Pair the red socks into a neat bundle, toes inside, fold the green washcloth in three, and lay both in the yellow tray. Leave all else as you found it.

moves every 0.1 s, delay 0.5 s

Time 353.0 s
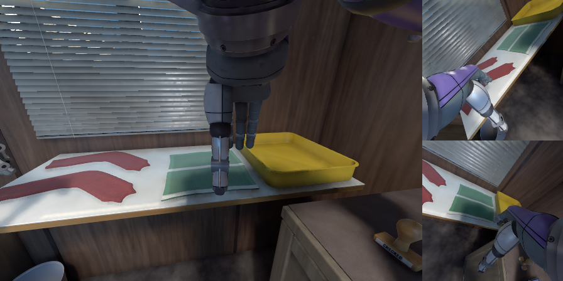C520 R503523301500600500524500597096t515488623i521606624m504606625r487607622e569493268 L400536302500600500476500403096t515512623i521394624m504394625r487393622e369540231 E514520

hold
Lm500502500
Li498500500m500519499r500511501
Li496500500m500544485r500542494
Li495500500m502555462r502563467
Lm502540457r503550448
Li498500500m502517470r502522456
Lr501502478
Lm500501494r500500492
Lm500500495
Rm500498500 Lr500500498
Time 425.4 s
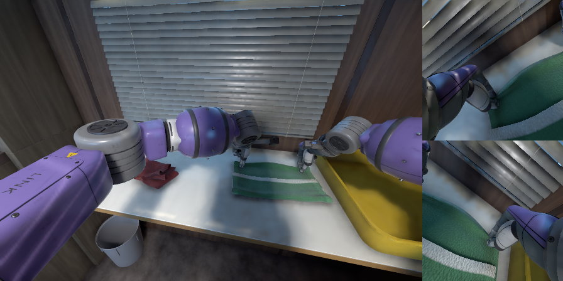C530 R578591363500600503514497599000t515537624i517553625m507544572r490540564e600532267 L526592371501600502487502401002t515467625i516444626m506457574r490460566e454539312 E512530

R499480492498500500500t500506499i500495499m499500500r500501501 L499479492499500500500t502483494i503517493m500500497
R498478488t500505499i500496499m500500502r500500502 L498476488t501487496i502514495m500500497r500500497
R498478482m500500503r500500503 L497477482499500500500t501490497i501510496m500500497r500499497
R497481476t501505499m500500503r500499503 L497480477t501491498i501508498m500500497
R496486470t501504499i501497499m500500503 L497486470t501493498i501506498m500500497r500499498
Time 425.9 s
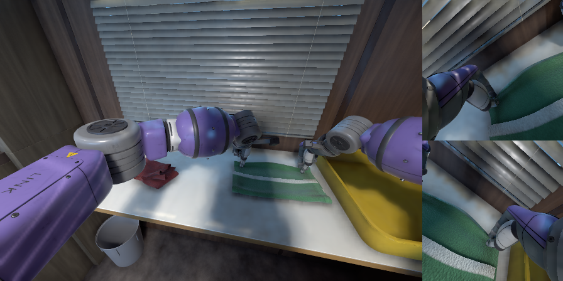C530 R578591362500600502514498599000t515536625i517552626m507544567r490541559e600531267 L526591370501600502487502401000t515464624i517448625m506457571r490460563e454538312 E512530

R496495467r500499502 L496495467t501494499i501505499m500499499r500499499e488494500
R496505469m500500502 L496505469m500499501r500500501e490498500
R496513473i500497499 L496512473t500492499m500500503r500500503e492502500
R497517479r500500501 L497518479t500493499m500500504r500501503
R498518486m500500501 L498518485i500504499r500501503
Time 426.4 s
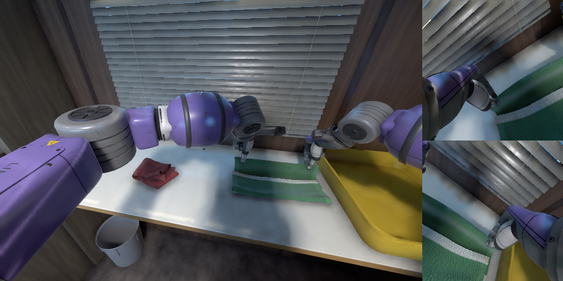C530 R577581355500600501514499599000t515535625i516553626m506544569r490541562e604526261 L525580363501600501487501401000t515465624i517448626m506457566r490459559e450532312 E512530

R499513493 L499512492m500500503
R500505497499499500500 L500505498t500495499r500500502
L500501500499500500500i501504499m500500502r500500502
R500500500
Lm500500501
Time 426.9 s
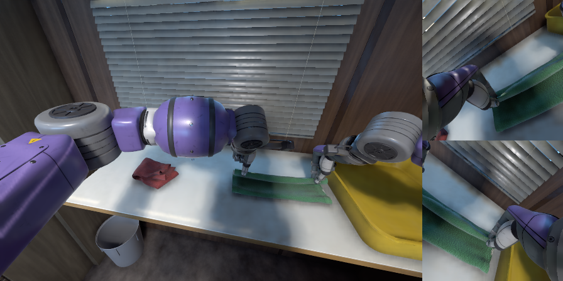C530 R575583340500600501514499599000t515536625i516553626m506544572r490540564e611527251 L523583348501600501487501401000t515465625i517449626m506456568r490459560e444532312 E512530

Lm500500501r500500501
hold
Rt500501499i500499500r500500501 L500499500t500498499i500502499m500500501
R500499500t500492500i499510501m500500501 Lt500507500i499490501m500500501r500500501
Rt501483500i499522500r500500501 L500499500t500517499i498475501m500500502
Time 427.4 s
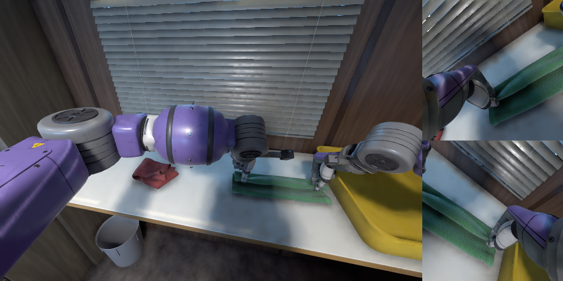C530 R575586338500600500513500599000t515536625i516553626m506544573r490540564e612529250 L523586346500600500487500401000t515464625i517447626m506456571r490459564e444534312 E512530

Rt501480500i499527500m500500502r500500501 Lt500519499i498476500r500500502
Rt500486499i499518498m500500501 Li499481498
Ri500508498 Li500491498
R500501502498500500500e498496505 L500500502498500501500i500496499
R501502506494501501500e494494511 L501502505494500501500
R501502506492500501500 L501503506492500501500
R500503502492500501500 L500503503492500501500
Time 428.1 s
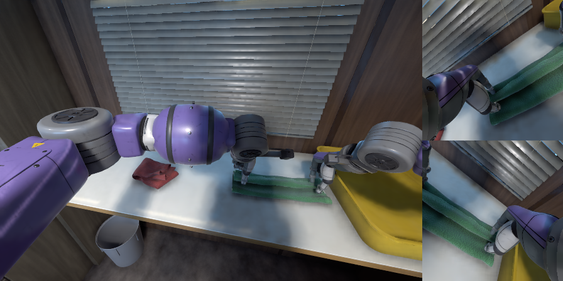C530 R575586338500600500513500599022t515521625i515572627m506544574r490540565e611529250 L523586346500600500487500401021t515479625i515429627m506456574r490459565e444533312 E512530

R499501495494500501500 L499501495494500501500
R498499488 L499499488
R498497482500500500500 L498498482500500500500
R497496478502500500500 L497496478502500499500
R497491475504500499500 L496491475504500499500
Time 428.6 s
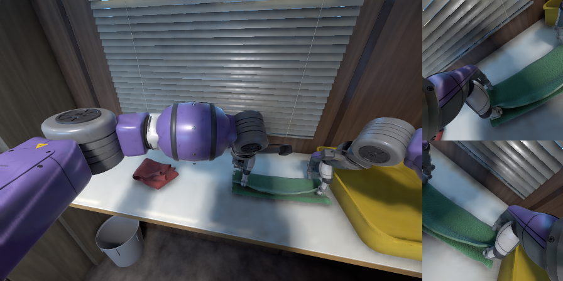C530 R575587340499600493513507599033t515514624i515580625m506544574r490540566e609528253 L523587347499600493487493401032t514486624i515421625m506456574r490459566e445534312 E512530

R497485474507499499500 L497485474507499499500e493488499
R497481478508495499500 L498481478508496500500
R498481486506488500500 L499481486506491500500
R499484495503483500500 L501484495504487500500
R499487503501481500500 L501488502501485500500
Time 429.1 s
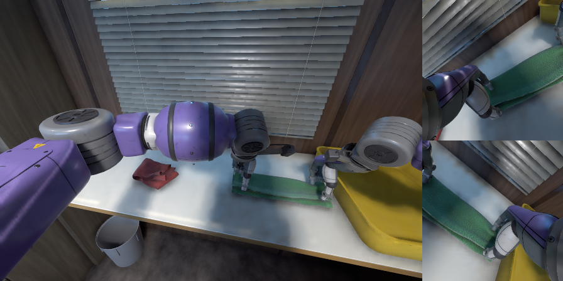C530 R574587333498599489513511599033t515514624i515580625m506544574r490540566e611527250 L522586341499599489487489402032t514486624i515421625m506456574r490459566e444534312 E512530

R499490506500480500500e500496498 L502490504500484500500
R500491507500480500500e499495501 L502490505500484500500
R500491506500480500500e499496501 L503491505500485501500e517489498
R500491506500480500500e498500505 L503491506500485501500e517483498
R500494506500480500500e498502507 L502494506500485500500e516483496
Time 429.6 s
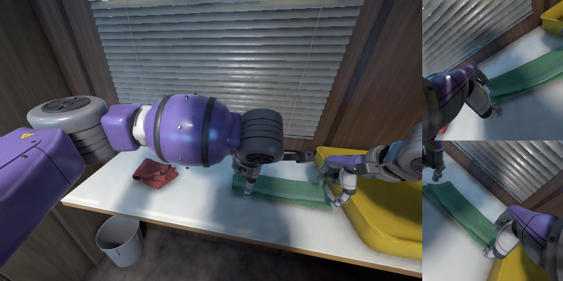C530 R573578324500600500499500600033t515514624i515580625m506544574r490540566e616527238 L521578333500600500498500400032t514486624i515421625m506456574r490459566e444528312 E512530

R500496507500480500500 L502495506500485500500e516482495
R500498507500480500500 L502498505500484500500e516486495
R499499506500480500500 L502498505501484500500e517492496
R500501506500481500500 L502500505500485500500e515494496
R499501506500480500500 L502501506500485500500e516492495
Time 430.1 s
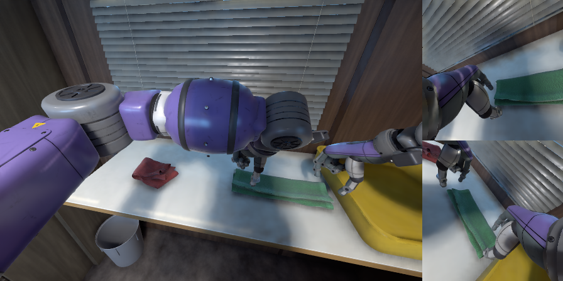C530 R573572327500600500464500593033t515514624i515580625m506544574r490540566e616525239 L522572335500600500525500403032t514486624i515421625m506456574r490459566e453523311 E512530

R500504506500480500500 L502503506500485500500e516501497
R500503506500480500500 L502502505501485500500e515509499
R500503506500480500500 L502504505500485500500e515511499
R500503506500480500500 L502503505500485500500e516506497
R500503506500480500500 L502503505500485500500
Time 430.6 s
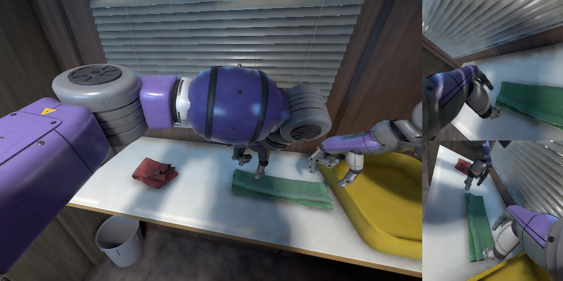C530 R572571330500600500437500577033t515514624i515580625m506544574r490540566e614527244 L523571337500600500549500413032t514486624i515421625m506456574r490459566e461517308 E512530

R500503506500480499500 L502502505500485500500
R499502507501480499500 L502503506500484500500
R499503507500481500500 L502503506500484500500
R500502505500485500500 L501502504500488500500
hold
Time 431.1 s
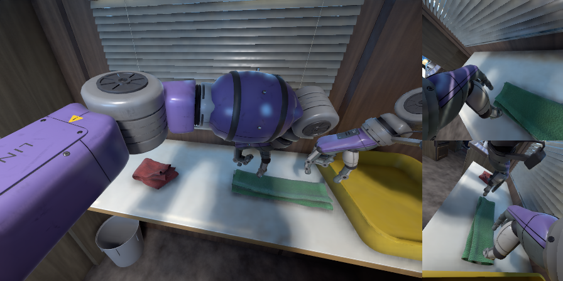C530 R572573333499600500413499550033t515514624i515580625m506544574r490540566e609529254 L524573340500600500571500429032t514486624i515421625m506456574r490459566e469520307 E512530

R500500500
hold
R500500500500500500500
hold
hold
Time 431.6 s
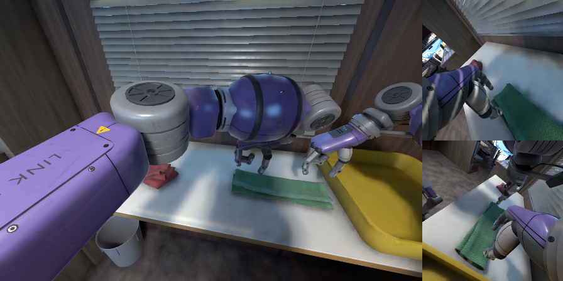C530 R572574337499600500401499517033t515514624i515580625m506544574r490540566e602531264 L525574343500600500587500452032t514486624i515421625m506456574r490459566e478523305 E512530

R498511498500504500500 L500511504501504501500
R496521496500507501500e509507490 L499522508501507501500
R497527495500508501500e510508489 L499528509500508501500
R498525496500506501500 L499525507500506501500
R498523497 L499523503e498517502
R499521499500502500500 L500520501501501500500e498517502
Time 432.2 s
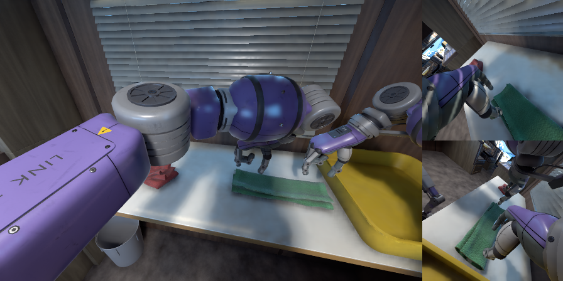C530 R572574337500600501401500514033t515514624i515580625m506544574r490540566e602531265 L525574343500600500588500453032t514486624i515421625m506456574r490459566e478523305 E512530

R500517500 L500517501
R500514500 L500514501
R500507500 L500507500
Lt501500500
Ri500499500
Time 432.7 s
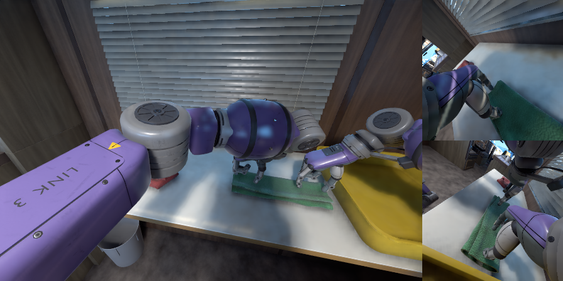C530 R570587335499600500403499524033t515514624i515580625m506544574r490540566e605536261 L525587346498600501583502445032t514486624i515421625m506456574r490459566e477530306 E512530

Lt501500500
Rt501503500i500497500 Lt501497500i500503500
R500503501t501505500i500495500 L501503500t501495500i500505500
R498502501 L502502499
Ri500495500 L502502499i500505500
R497503501t500504500i500495500 L502503499t500496500i500505500
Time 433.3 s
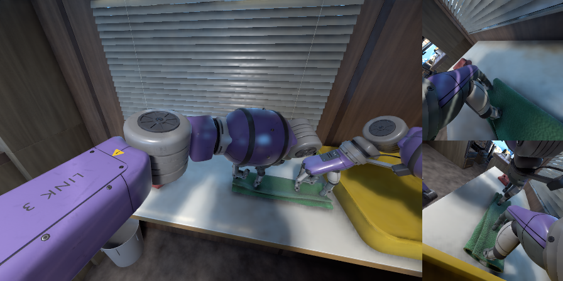C530 R570590335499600501403499525033t514514624i515579625m506544574r490540566e605538261 L525590347499600502583502445033t514486624i515421625m506456574r490459566e477533307 E512530

R497503501t500504500i500495500 L503503499t500496500
R497503501i500495500 L503503498t500496500i500505500
R497503501t500504500i500495500 L503503498t501496500i500505500
R497503501t500504500i500495500 L503503498t501496500i500505500
R497503501t500504500i500495500 L503503498t501496500i500505500
R497503501t500504500i500495500 L503503498t500496500i500506500
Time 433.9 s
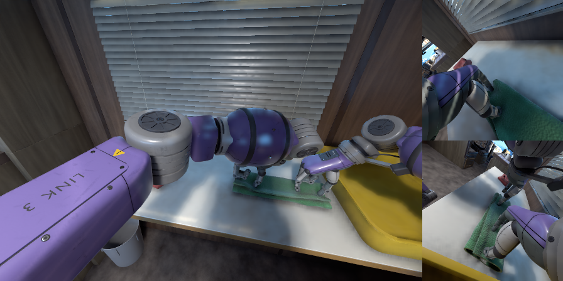C530 R570590335499600501403499525028t515517624i515575625m506544574r490540566e605538261 L525590346499600502583502445027t515483624i515426625m506456574r490459566e477533306 E512530

R497503501t500505500i500494500 L503503498t500496500i500506500
R497503501i500494500 L503503498t500496500i500507499
R497503501t501505500i501494500 L503503498i501507499
R497503501t501505500i501493500 L504503498t500496500i501507500
R497503501t501505500i501493500 L504503498
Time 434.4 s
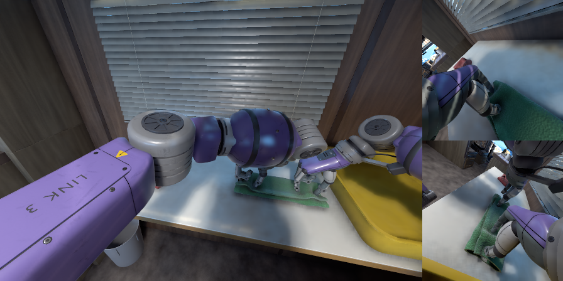C530 R568590336499600501403499525022t514519624i515569626m506544574r490540566e605538261 L527590345499600502583502445019t515477624i515430626m506456574r490459566e478533306 E512530

R498503501t500506500i500493500 L503503498t500497501i500506500
Rt500506500 Lt501497500i501507499
Rt500507500 L502503499t501496500
Rt501512498i502486496 Lt500495500i500504499
R500502500t503529490i506470486m500500497r500500498 L501502500t500495500i500503499
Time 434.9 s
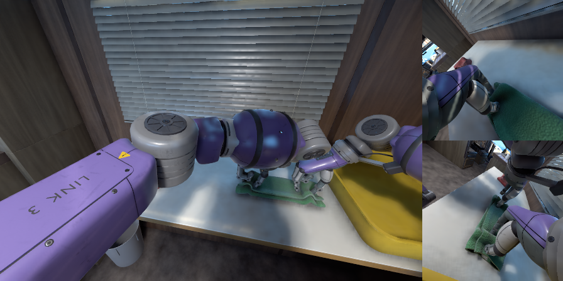C530 R566590336499600501403499525015t515523625i516562626m506544574r490540566e604538262 L528590344499600502583502445011t515472624i515437626m506456574r490459566e480534305 E512530

R499495500t506542480i509458474r500500497 L502495499t500494500
R498487500t506541480i509460474m500500497r500500497 L502486499499501500500t501490497i502512496r500500499
R497478501500501499500t506538481i509461475m500500497r500500497e499486502 L501478500499502499500t503475490i505527489m500500497r500500497
R494473501500503499500t505537482i508462477m500500497r500500497 L498473503499503499500t505464482i508537480
R489469502500506499500t505533485i508464480m500500497r500500497 L494470508499506499500i507534481m500500497r500500497
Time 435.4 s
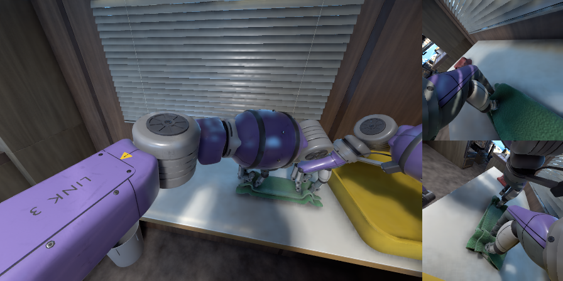C530 R566590337499600501403499525009t514527625i516557627m506544574r490540566e604538262 L529590344499600502583502445006t515469625i515440627m506456574r490459566e480534305 E512530

R486470503500509500500t504529488i506468484m500500497r500501497 L490470513500510500500t504467484i507532482m500500497r500500497
R481470505500513500500t503524492i505474488m500500497r500501497 L486470520500513500500t503469485i506530484m500500497
R476473505500516500500t503519495i504480492m500500497r500501497 L484472524500516500500t503471487i506528486m500500497r500500497e476478504
R471477506500519500500t503516496i503485494m500500497r500501498e497480500 L482477527500519500500t502474489i505526488m500500497e474481505
R470483507500520500500t503514497i502488496e495481502 L482483528500520500500t501477491i504523490m500500497r500499497
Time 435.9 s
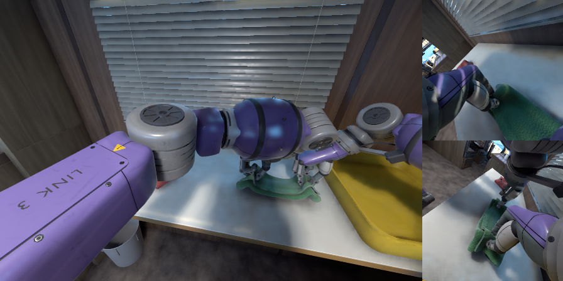C530 R564582337500600500404500526001t514532624i516553626m506544569r490540561e604533262 L529582344500600501582501443000t515465624i516445625m506456572r490459564e479529305 E512530

R469489507500520500500t503514497i502490496m500501499r500501499e493482504 L482489528500520500500t501480493i504521492m500500497r500499497
R469494507500520501500t503512498i501492497m500501501r500501501e491483506 L483494528500520500500t500483494i503518493m500500497
R469496508500520501500t503511498i501492497m500500502r500500502 L484497527500520500500t499485496i502515495m500500497r500499498
R467497509500520500500t504509498i501492497m500499503r500499503 L484497526500520500500t499488496i502511496m500499498
R466498510500520500500i501493498m500499504r500499504 L485498526500520500500t499490497i502509497
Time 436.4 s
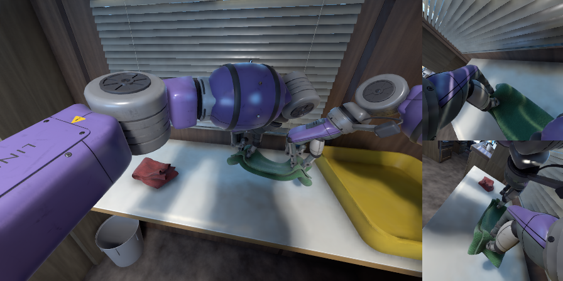C530 R553568339500600500413500549003t513529625i517550625m506544564r490542557e603525262 L522568354500600500565500424000t516465624i516445626m506456568r490459560e468519307 E512530

R466499510500520500500t504508499m500500504 L485499525500520500500t498491498i501508498m500500501r500500501
R467500510500520500500m500500503r500499503e473480515 L486500525500520500500t498492498i501507498m500501503r500501502
R470500509501519500500m500500503r500499502 L487499522501518499500t498493498i501507498m500501504r500501503
R482499505501512501500t504508499r500499502 L492500513501511499500t498494498m500501504r500501504
R493499502i500494498m500500502r500500502 Li501506498m500500504
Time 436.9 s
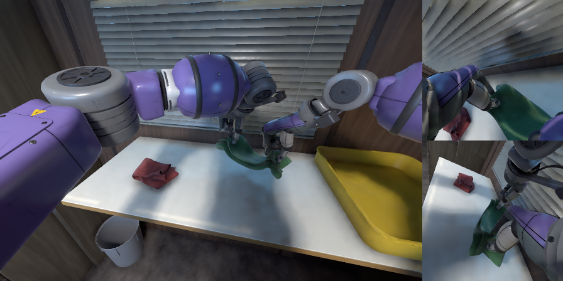C530 R537565343500600500435500576004t511529625i517552626m506544566r490542558e597516266 L513564369499600500534500406002t517466625i516445626m506455563r490458556e455518310 E512530

Rt505507499 Lm500500503r500501503
R501500500500500500500 Lt498495499m500500503r500501502
Rm500500501 Lr500500502
Li501506499m500500502r500500502
hold
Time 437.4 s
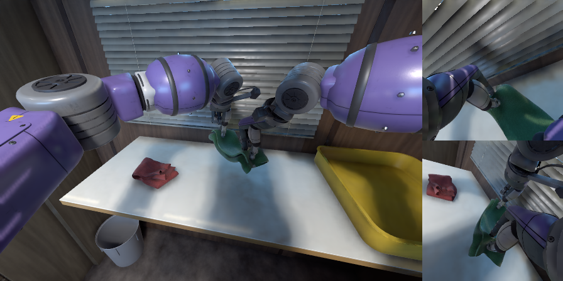C530 R522564347500600500462500592004t511529625i517552626m506544571r490541563e586508273 L507564380500600501504501400002t517467625i516444627m506456567r490459559e446521310 E512530

hold
Rr500500501 Lm500500501
Lt499494499
Lr500500501 B500500499
B501501493
